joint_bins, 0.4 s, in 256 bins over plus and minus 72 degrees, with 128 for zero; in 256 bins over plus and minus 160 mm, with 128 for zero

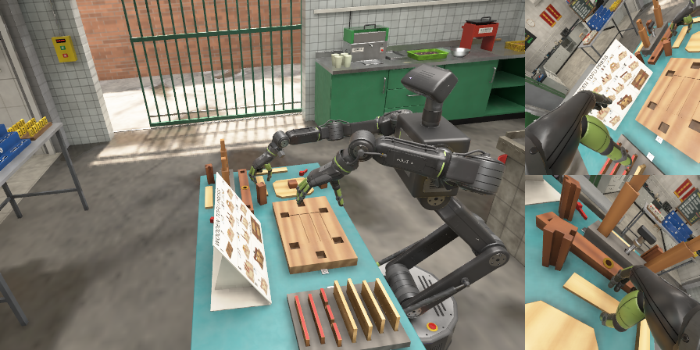R joints 70 30 -64 62 55 -61 20, 682 -216 41, 0 0 -100, 99 16 0, 48, tips 15 15 124, 24 78 125, 6 78 125, -10 40 66, -21 40 59. L joints -19 118 34 91 119 -64 -4, 481 381 313, 0 0 -100, -94 34 0, 96, tips 15 12 123, 21 -106 124, 4 -106 125, -13 -107 122, -28 -104 102. Torso joints 343. Base. Camera 612 1253 903, 4 -87 -49, -100 -1 -6

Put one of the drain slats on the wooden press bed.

124 127 128 126 125 133 129 97 128 133 128 128 122 128 128 123 128 128 128 128 128 128 128 128 128 128 128 128 128 128 255 128 128 128 128 128 128 128 128 128 128 128 128 128 128 128 128 128 128 128
